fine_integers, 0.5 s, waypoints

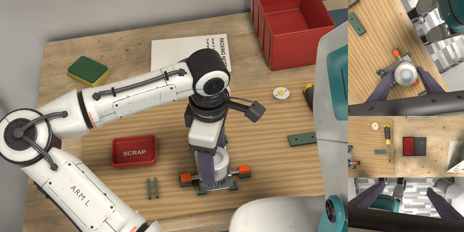R 326 -180 263, 0 0 -100, 0 -100 0, 128. L 344 193 73, -1 0 -100, -97 24 1, 72. Camera -187 160 871, 63 12 -77, 5 -99 -11
32595,-18029,26270,-31406,10,-9,12800,34376,19324,7334,19378,-24678,-69,7172

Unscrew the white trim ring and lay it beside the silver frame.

32583,-18032,26252,-31406,41,-10,12800,34357,19287,7274,4104,-31110,41,7171
